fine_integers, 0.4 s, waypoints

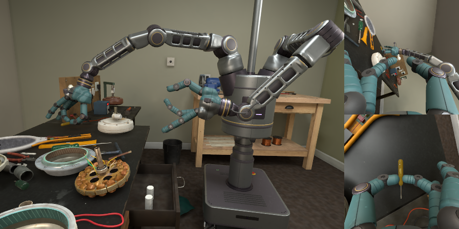R 421 -1112 174, 28 -28 -92, -23 -95 21, 7, tips 0 -21 208, 37 126 231, 0 14 211, -37 126 231. L 545 -484 383, -5 -99 15, -27 16 95, 32, tips 0 32 232, 37 -164 206, 0 -29 234, -37 -164 206. Camera 1490 -344 496, -97 -13 -21, -14 99 4
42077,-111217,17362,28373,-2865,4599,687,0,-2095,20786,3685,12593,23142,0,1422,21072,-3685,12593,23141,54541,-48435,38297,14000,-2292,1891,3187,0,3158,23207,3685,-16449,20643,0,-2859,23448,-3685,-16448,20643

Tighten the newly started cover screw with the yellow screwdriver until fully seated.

42216,-111054,17920,28442,-2868,4534,0,0,-1791,20662,3685,12634,23092,0,1023,20773,-3685,12635,23091,54547,-48443,38286,14016,-2284,1899,3182,0,3147,23216,3685,-16424,20567,0,-2878,23517,-3685,-16423,20568
